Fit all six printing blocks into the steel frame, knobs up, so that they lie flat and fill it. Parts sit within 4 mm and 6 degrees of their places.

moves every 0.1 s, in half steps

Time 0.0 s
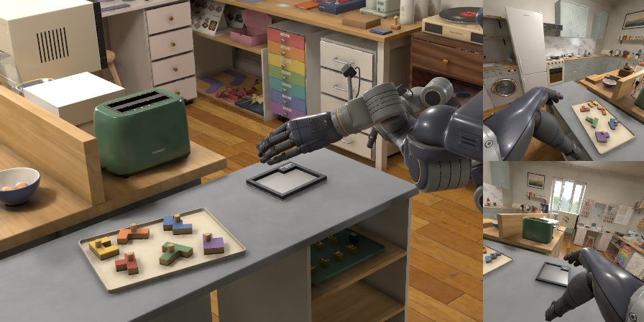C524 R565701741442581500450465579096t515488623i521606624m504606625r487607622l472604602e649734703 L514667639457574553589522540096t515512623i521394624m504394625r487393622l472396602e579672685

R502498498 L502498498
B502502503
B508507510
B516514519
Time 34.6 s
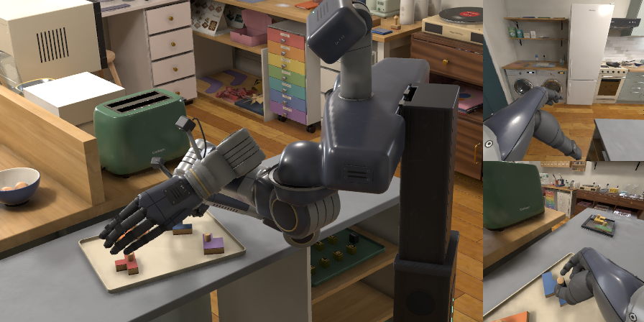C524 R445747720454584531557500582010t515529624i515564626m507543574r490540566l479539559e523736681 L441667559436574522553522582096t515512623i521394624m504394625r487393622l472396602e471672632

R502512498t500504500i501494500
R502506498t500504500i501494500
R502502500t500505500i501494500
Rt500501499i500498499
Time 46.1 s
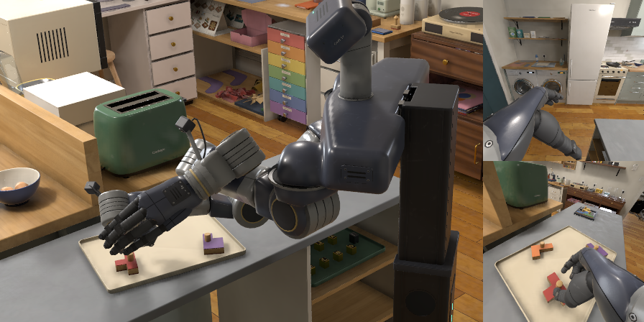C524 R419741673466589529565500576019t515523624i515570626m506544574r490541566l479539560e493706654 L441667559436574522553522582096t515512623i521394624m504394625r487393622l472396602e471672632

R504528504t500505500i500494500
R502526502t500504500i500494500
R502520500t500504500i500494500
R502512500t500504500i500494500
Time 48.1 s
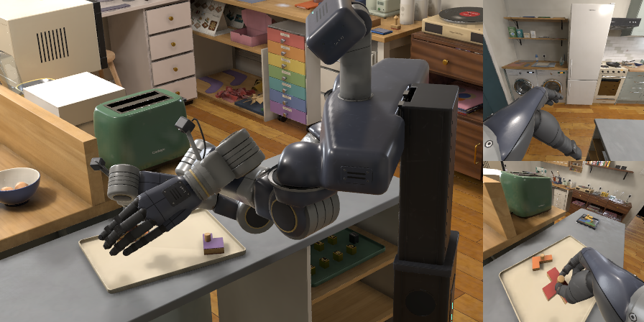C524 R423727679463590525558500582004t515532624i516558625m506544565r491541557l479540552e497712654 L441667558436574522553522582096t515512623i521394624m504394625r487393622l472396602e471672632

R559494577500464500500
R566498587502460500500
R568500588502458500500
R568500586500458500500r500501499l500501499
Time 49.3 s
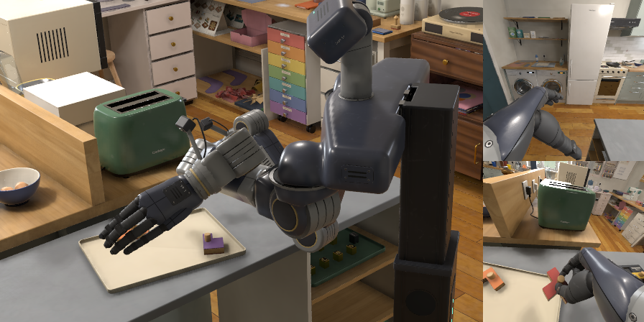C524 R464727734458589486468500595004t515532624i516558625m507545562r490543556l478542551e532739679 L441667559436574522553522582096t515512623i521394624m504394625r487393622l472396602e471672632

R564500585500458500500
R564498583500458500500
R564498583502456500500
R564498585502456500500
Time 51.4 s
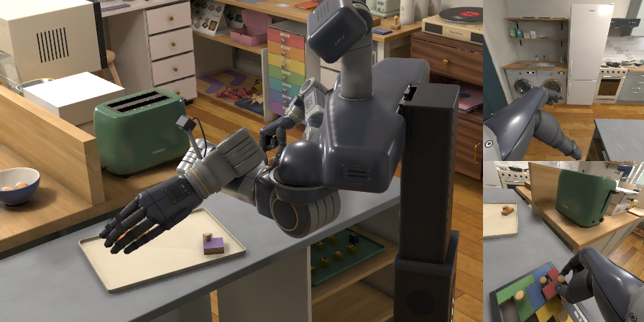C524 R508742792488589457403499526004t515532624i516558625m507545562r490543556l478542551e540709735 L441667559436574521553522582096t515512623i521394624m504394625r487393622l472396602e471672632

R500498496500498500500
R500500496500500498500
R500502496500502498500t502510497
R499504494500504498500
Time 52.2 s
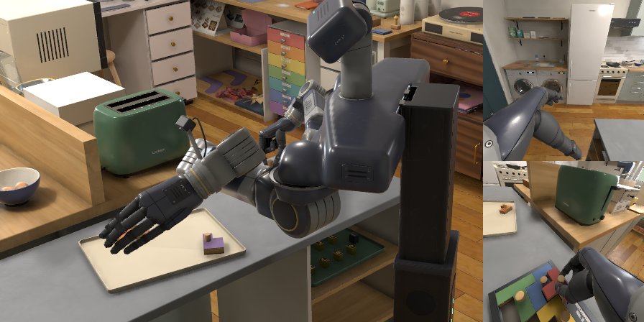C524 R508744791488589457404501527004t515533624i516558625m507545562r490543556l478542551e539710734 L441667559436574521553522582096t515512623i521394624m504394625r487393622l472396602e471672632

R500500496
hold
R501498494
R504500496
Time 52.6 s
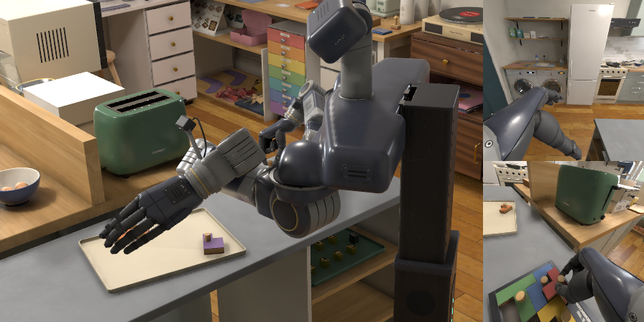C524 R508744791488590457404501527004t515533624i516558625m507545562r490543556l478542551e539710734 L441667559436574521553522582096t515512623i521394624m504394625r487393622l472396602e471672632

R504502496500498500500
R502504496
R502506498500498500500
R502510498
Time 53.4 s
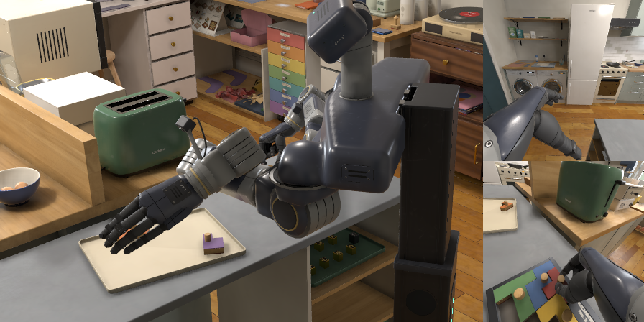C524 R508748791489589457403501526004t516533624i516559625m507545562r490543556l478542551e540710734 L441667559436574521553522582096t515512623i521394624m504394625r487393622l472396602e471672632

R502500498
hold
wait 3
R500498496
R499496494
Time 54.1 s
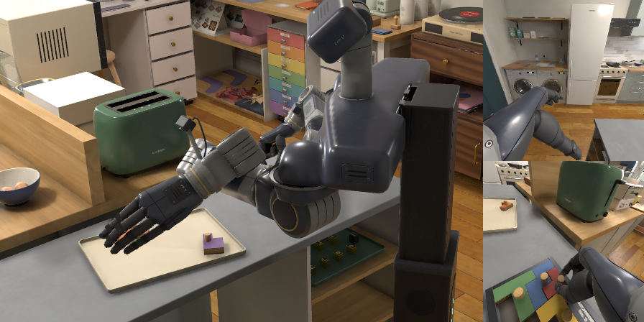C524 R508748791489589457403501526004t516533624i516559625m507545562r490543556l478542551e540710734 L441667559436574521553522582096t515512623i521394624m504394625r487393622l472396602e471672632

hold
hold
R500498496t502509498
R500500496t501504499i501496499
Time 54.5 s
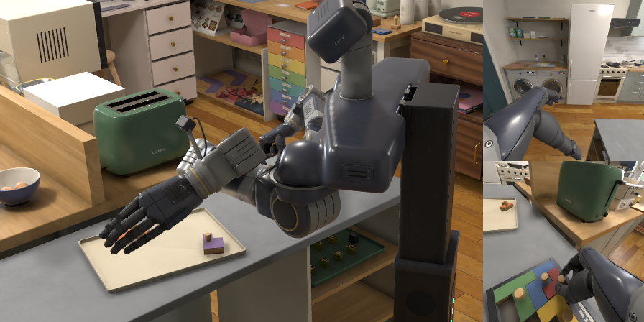C524 R508748791489589457403501526004t515533624i516558625m507545562r490543556l478542551e540711734 L441667559436574521553522582096t515512623i521394624m504394625r487393622l472396602e471672632

Rt500499500i500501500
Rt500499500i500502500
R502494496t500498500i499503500
R502480496t500497500i499504500
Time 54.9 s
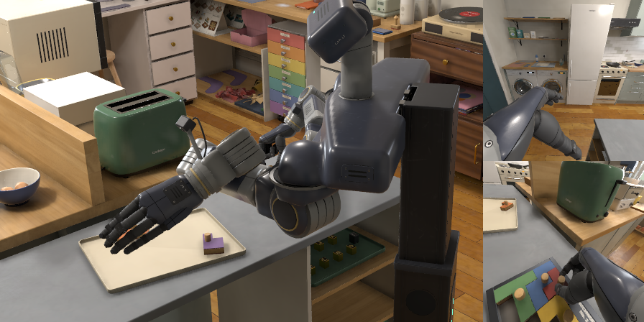C524 R508748791489589457403501526007t515530624i516560625m507545562r490543556l478542551e540711734 L441667559436574521553522582096t515512623i521394624m504394625r487393622l472396602e471672632

R497464494t500491500i499510500m500499503r500499502l500499502
R480446482498502502500t500493500m500500504r500499504l500499503
R461438463i500507500m500500506r500497505l501498506
R441454445498500500500m500499504r500499506l501499503
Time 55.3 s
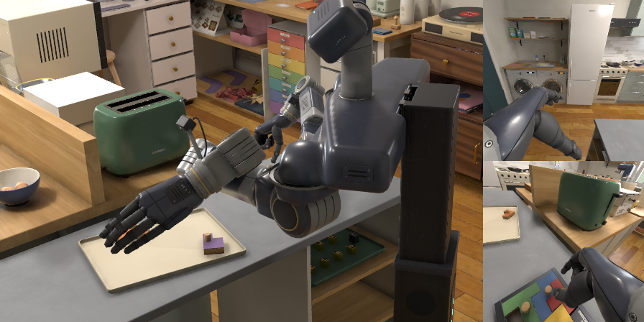C524 R503738787488589456404500527019t515523624i515570625m507545566r490541559l478540554e535712732 L441667559436574521553522582096t515512623i521394624m504394625r487393622l472396602e471672632

R426478432496500500500m500499503
R421494429m500498505r500500504l500500502
R421498429496500502500r500500502
R422498431496500502500r500500502
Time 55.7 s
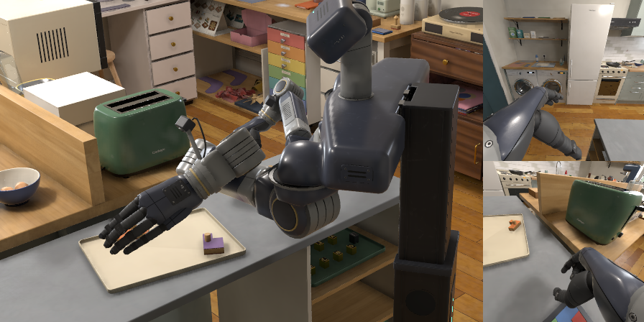C524 R486735772487588454404500527019t515523624i515571625m507543572r490540564l478540557e526719721 L441667559436574521553522582096t515512623i521394624m504394625r487393622l472396602e471672632

R422498431496500500500m500500502r500500502l500500502
R421498429496500500500m500501502
R421500429496500502500
R422500431
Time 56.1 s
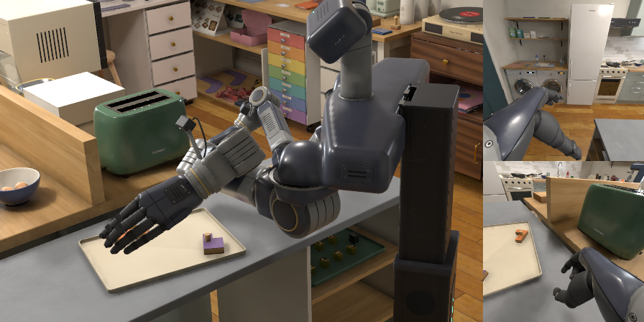C524 R469735757487587452404500527020t515523624i515571625m507543574r490540566l478540559e520724711 L441667559436574521553522582096t515512623i521394624m504394625r487393622l472396602e471672632

R422498431498500502500
R421498429496500502500l501499501
R421498429
R421498429498502500500
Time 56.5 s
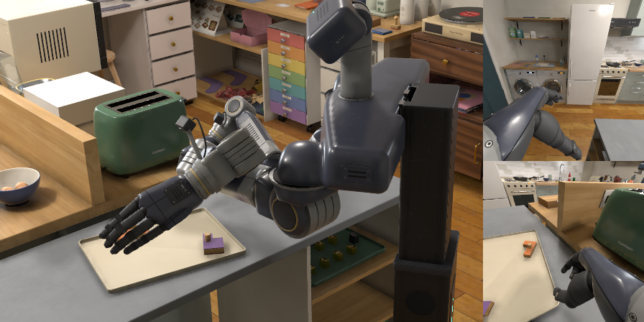C524 R451735742486586450404500527020t515523624i515571625m507543574r490540566l479539560e516726702 L441667559436574521553522582096t515512623i521394624m504394625r487393622l472396602e471672632

R424498430498502500500e475500462
R424498430496502502500
R422498431
R422500431498500502500
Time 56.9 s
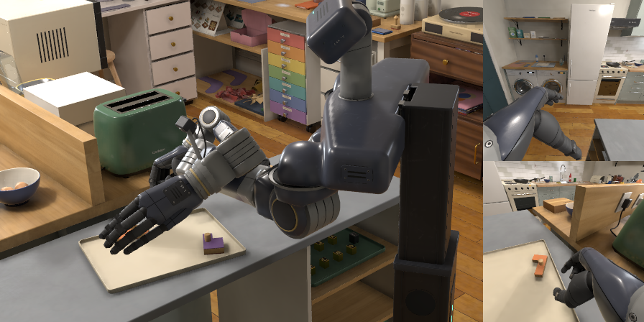C524 R434735727485584449404500528020t515523624i515571625m507543574r490540566l479539560e511726694 L441667559436574521553522582096t515512623i521394624m504394625r487393622l472396602e471672632

R424502430496500502500
R434508440
R445512451
R465518467
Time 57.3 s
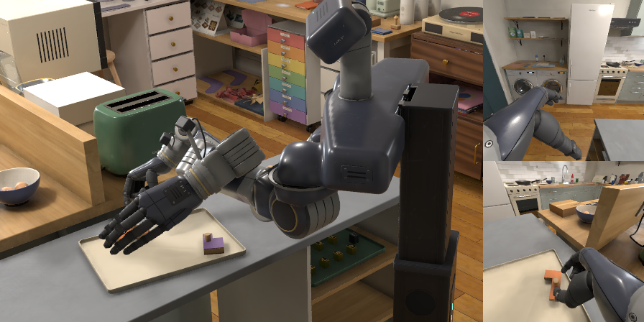C524 R418737713485583447404500528020t515523624i515571625m507543574r490540566l479539560e507724689 L441667559436574522553522582096t515512623i521394624m504394625r487393622l472396602e471672632

R482520481
R495516492
R500508498
hold
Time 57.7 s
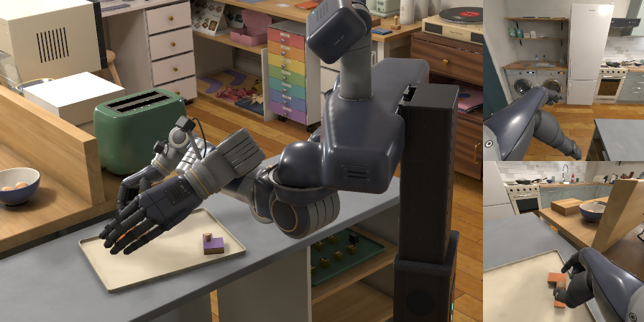C524 R416740711485583447404500528020t515523624i515571625m507543574r490540566l479539560e507725688 L441667559436574522553522582096t515512623i521394624m504394625r487393622l472396602e471672632

hold
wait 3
R504500500
hold
hold
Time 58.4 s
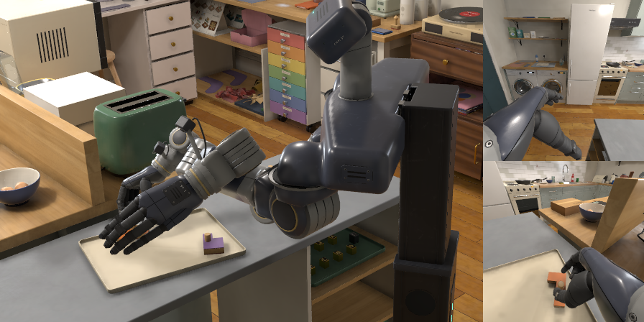C524 R416741711484583447404500528020t515523624i515571625m507543574r490540566l479539560e507725688 L441667559436574522553522582096t515512623i521394624m504394625r487393622l472396602e471672632

hold
R502508500498500500500t500504500i500495500
R502520502
R504526502t500504500i500495500
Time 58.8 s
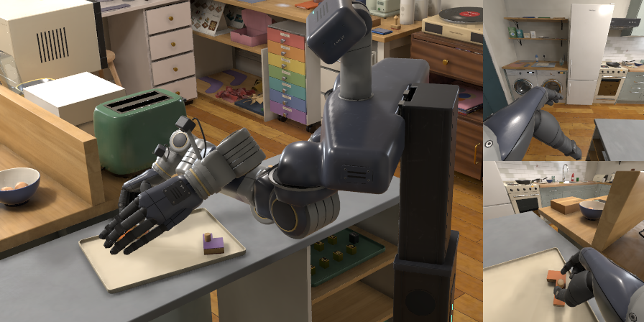C524 R416744711485583446404500528014t515526624i515567626m507543574r490540566l479539560e508725688 L441667559436574522553522582096t515512623i521394624m504394625r487393622l472396602e471672632

R502526500t500504500i500495500
R502520498i500495500
R502512498t500504500i500495500
R502506498t500504500i501494500
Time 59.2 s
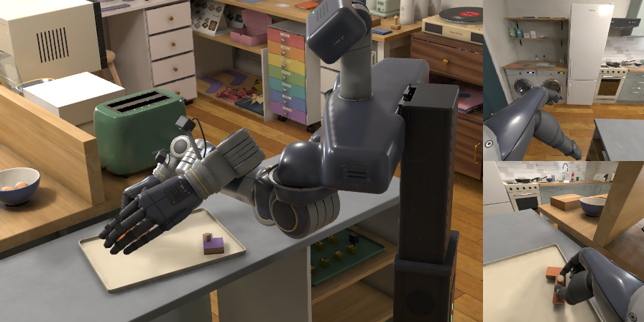C524 R416748711485583446404500528008t515530624i515562626m507544574r490540566l479539560e509726688 L441667559436574522553522582096t515512623i521394624m504394625r487393622l472396602e471672632

Rt500504500i501494500
Rt500504500i501494500
Rt500501500i500497499
Rt501506498i501494497m500500498r500500498l500501499
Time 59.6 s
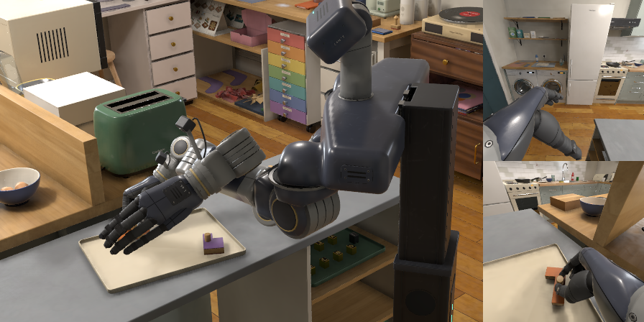C524 R416748711484583446404500528005t515531625i516559626m507544574r490540566l479539560e509726688 L441667559436574522553522582096t515512623i521394624m504394625r487393622l472396602e471672632

Rt501510497i502490496m500500497r500500497l501500497
R502498500
R502490500i501490497m500500497r500500497l501500497
R502478500m500500497r500500497l500500497
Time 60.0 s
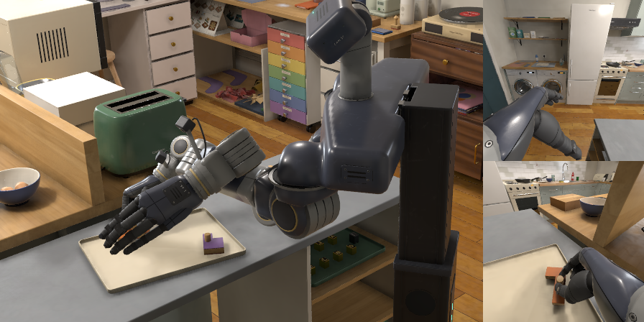C524 R416747711485583446404500528004t515532624i516558625m507544571r490540563l479539556e509726688 L441667559436574522553522582096t515512623i521394624m504394625r487393622l472396602e471672632

R504462500500504502500t501510497m500500497
R514450505500510500500m500500497r500500497l500500498
R546448518500530500500m500500497r500500497l500501498
R577452533500550500500
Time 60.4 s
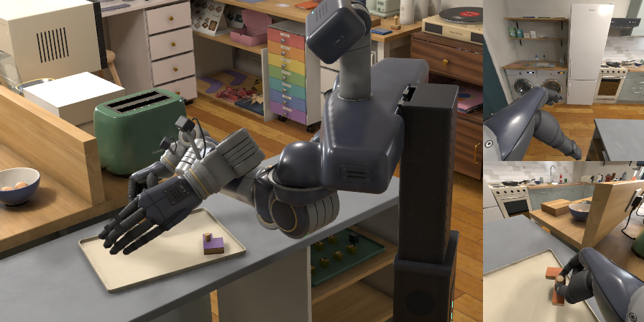C524 R422737715475583450410500544004t515532624i516558625m507544567r490540559l479540553e511728686 L441667559436574522553522582096t515512623i521394624m504394625r487393622l472396602e471672632

R596470544500558500500m500500497r500501497l500501498
R603488547498558500500
R603498547498560500500
R603500547500560498500m500501498r499501499l500501499
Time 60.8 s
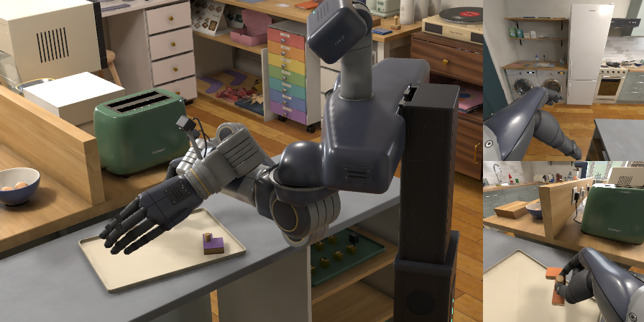C524 R443734726456583465438500579004t515532624i516558625m507544565r490541557l479540552e526737680 L441667559436574521553522582096t515512623i521394624m504394625r487393622l472396602e471672632

R603500547500560498500
R603500547500560500500
R603500547500560500500m500500499r500502499
R603500547500560500500
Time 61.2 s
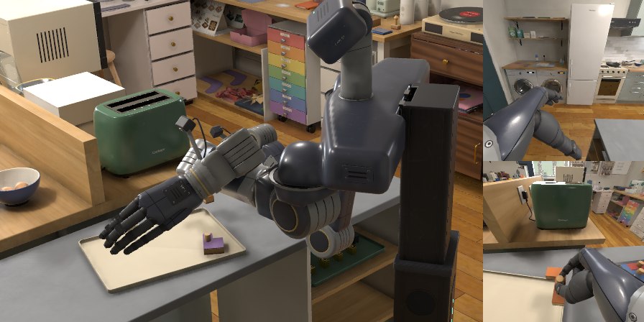C524 R465734737445582488479500598004t515532624i516558625m507545563r490542556l478541551e540742675 L441667559436574522553522582096t515512623i521394624m504394625r487393622l472396602e471672632

R601500547500560500500
R598500546500560498500
R598500546500560498500
R601502547500560500500
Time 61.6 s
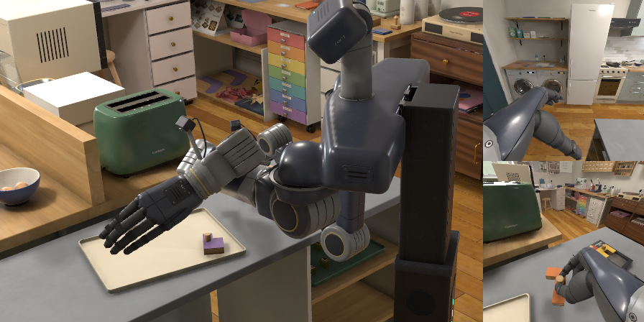C524 R486734748445582513523500597004t515532624i516558625m507545563r490543556l478541551e549743672 L441667559436574522553522582096t515512623i521394624m504394625r487393622l472396602e471672632

R601502547500560500500
R599500548500560498500
R597500548498560498500
R595502548498560500500
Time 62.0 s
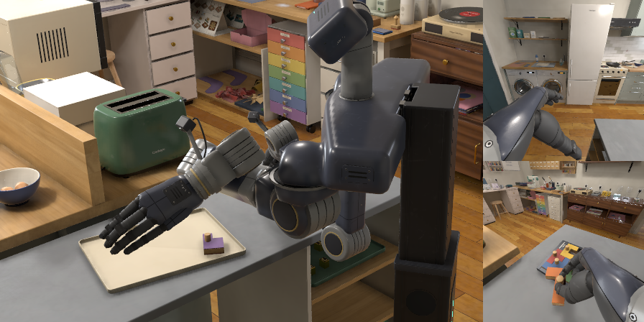C524 R507734760456583535563501577004t515532624i516558625m507545563r490543556l478541551e550743672 L441667559436574522553522582096t515512623i521394624m504394625r487393622l472396602e471672632

R594508546500560500500
R590514544500558498500
R571520534500544498500
R548528522500526500500
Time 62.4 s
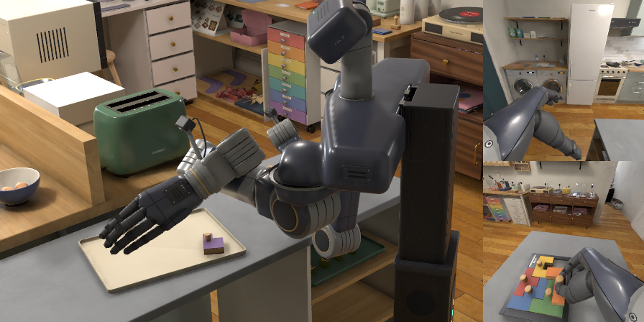C524 R525738769472583548587501549004t515532624i516558625m507545563r490543556l478541551e544742674 L441667559436574522553522582096t515512623i521394624m504394625r487393622l472396602e471672632

R525524510502512500500
R508516503
R500510498
R500506498
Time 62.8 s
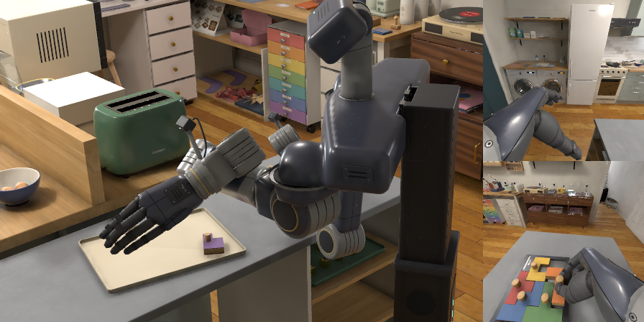C524 R527741770473582550589501546004t515532624i516558625m507545563r490543556l478541551e547743673 L441667559436574522553522582096t515512623i521394624m504394625r487393622l472396602e471672632

hold
hold
hold
R500506498502500500500
R500514496504500500500
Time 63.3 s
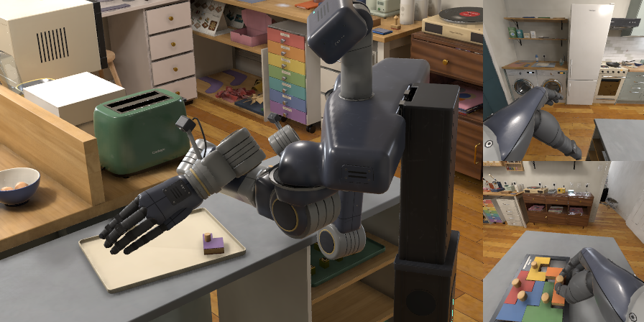C524 R527742770473582550589500546004t515532624i516558625m507545563r490543556l478541551e548743673 L441667559436574522553522582096t515512623i521394624m504394625r487393622l472396602e471672632

R498514498
R496508500502500500500
R496506500
R500508498
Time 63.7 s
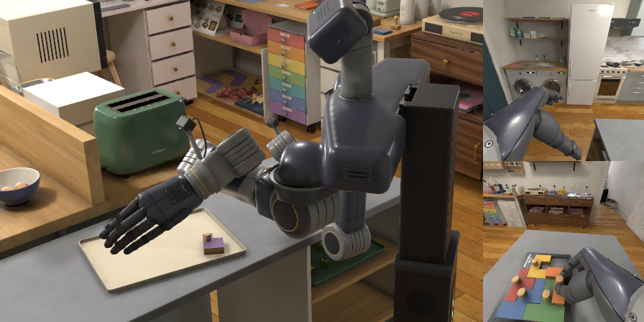C524 R526745770474581552589499546004t515532624i516558625m507545563r490543556l478541551e550743672 L441667559436574522553522582096t515512623i521394624m504394625r487393622l472396602e471672632

R502510498
R502510496
R502508496
R502504498
